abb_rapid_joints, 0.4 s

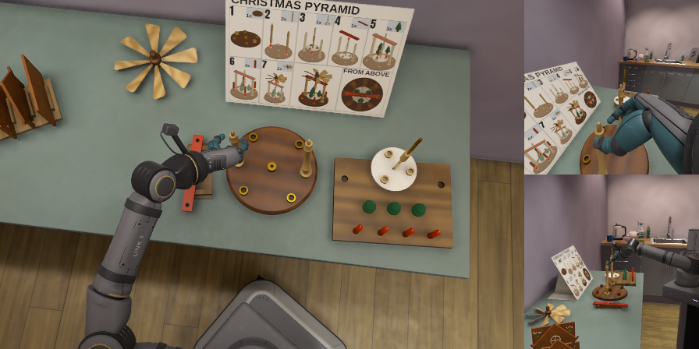R joints -35 86 -105 105 48 57 98, 400 -331 235, 35 -61 -71, -85 -53 3, 19, tips 15 16 105, 12 59 105, 6 37 55. Torso joints 593. Base. Camera 124 -114 1192, 18 -20 -96, -76 -65 -1
MoveAbsJ [-34.8,86.1,-104.9,104.9,47.9,57.1,98.3], vmax, fine, tool0;
g_MoveTo 19.4;
Set_thumb [14.5,16.1,104.6];
Set_index [12.5,59.1,105.5];
Set_middle [5.8,37.1,55.1];
Set_torso [592.5];
Set_base [0.0,0.0,0.0];

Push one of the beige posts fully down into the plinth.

MoveAbsJ [-31.0,81.1,-106.5,97.3,39.8,61.2,86.2], vmax, fine, tool0;
g_MoveTo 40.3;
Set_thumb [12.8,3.0,104.6];
Set_index [12.5,75.1,105.4];
Set_middle [5.6,36.6,62.5];
